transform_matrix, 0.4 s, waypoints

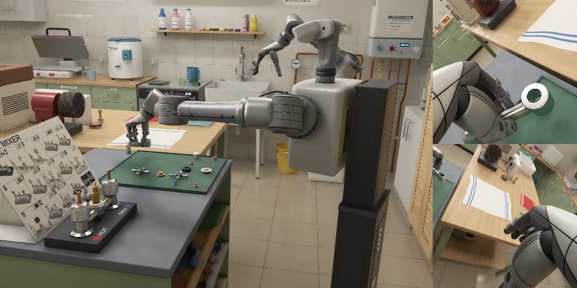R 446 -402 1237, 0 0 -100, 100 0 0, 104, tips 9 -10 133, 25 112 135, 7 113 135, -11 113 131. L 847 21 941, 0 0 -100, -100 -6 0, 15, tips 16 -35 134, 25 -66 135, 6 -66 135, -11 -45 62. Base. Camera -352 1361 1464, 49 -82 -28, -86 -52 2
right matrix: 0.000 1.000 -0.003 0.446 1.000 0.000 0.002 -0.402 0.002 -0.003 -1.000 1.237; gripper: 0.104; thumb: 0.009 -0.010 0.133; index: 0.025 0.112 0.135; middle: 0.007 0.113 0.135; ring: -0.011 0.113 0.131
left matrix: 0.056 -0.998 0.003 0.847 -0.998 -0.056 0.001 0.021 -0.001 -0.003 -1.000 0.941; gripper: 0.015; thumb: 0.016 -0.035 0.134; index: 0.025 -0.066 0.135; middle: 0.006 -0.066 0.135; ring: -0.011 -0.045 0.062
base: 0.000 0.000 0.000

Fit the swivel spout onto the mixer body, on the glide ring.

right matrix: 0.000 1.000 -0.001 0.446 1.000 0.000 0.001 -0.402 0.001 -0.001 -1.000 1.237
left matrix: 0.056 -0.998 0.003 0.846 -0.998 -0.056 0.003 0.022 -0.002 -0.003 -1.000 0.946; gripper: 0.000; thumb: 0.017 -0.063 0.123; index: 0.023 -0.052 0.130; middle: 0.006 -0.054 0.129; ring: -0.011 -0.046 0.060
